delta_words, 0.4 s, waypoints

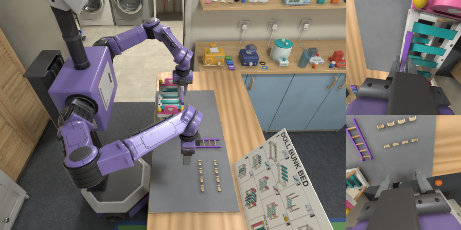R 45 738 486, 0 100 0, 1 0 -100, 63. L 39 737 861, 0 100 1, -100 0 -1, 21. Base. Camera 926, -1 72 69, 100 1 0

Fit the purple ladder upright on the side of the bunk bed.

R right 47 down 39 away 72 tipaway 0 open 3 L right 22 up 39 away 38 ccw 10 B500500500
